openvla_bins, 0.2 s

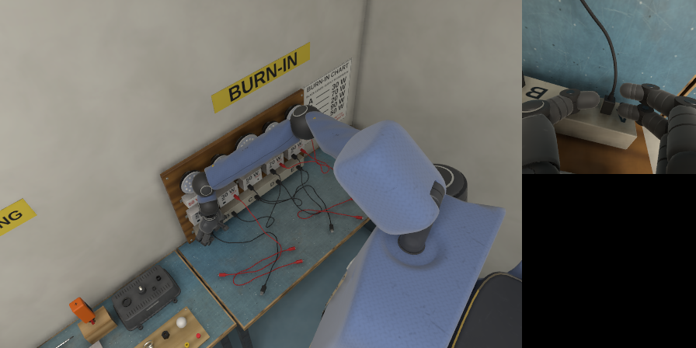R -209 258 1643, -5 54 84, -57 67 -47, 25, tips 0 -24 159, 15 23 161, -15 23 160. Base. Camera 1424, -8 -68 -73

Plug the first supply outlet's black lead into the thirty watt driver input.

139 131 111 128 126 125 42 128 128 128 128 128 128 128 128 128 128 128 128
